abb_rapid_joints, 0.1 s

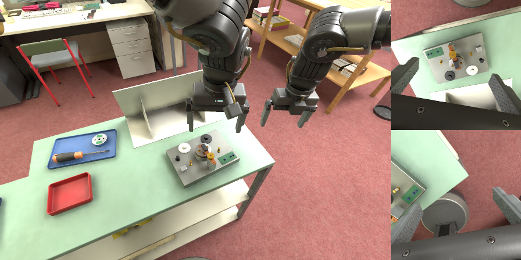R joints 114 29 -123 96 -67 18 -25, 556 -261 203, 0 0 -100, 0 -100 0, 110. L joints 136 -12 -129 99 -35 37 -156, 456 -35 286, 0 0 -100, 0 100 0, 110. Torso joints 716. Base. Camera 128 3 649, 65 2 -76, 3 -100 0
T_ROB_R: MoveAbsJ [113.5,28.9,-123.2,96.4,-66.6,18.0,-24.6], vmax, fine, tool0;
T_ROB_R: g_MoveTo 110.0;
T_ROB_L: MoveAbsJ [135.7,-11.5,-128.5,99.5,-34.9,37.0,-156.1], vmax, fine, tool0;
T_ROB_L: g_MoveTo 110.0;
Set_torso [716.3];
Set_base [0.0,0.0,0.0];

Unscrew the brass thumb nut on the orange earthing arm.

T_ROB_R: MoveAbsJ [113.6,29.2,-123.2,96.7,-66.6,17.9,-24.6], vmax, fine, tool0;
T_ROB_L: MoveAbsJ [135.8,-11.7,-128.5,99.2,-35.0,37.3,-156.1], vmax, fine, tool0;
Set_base [0.0,0.0,1.0];
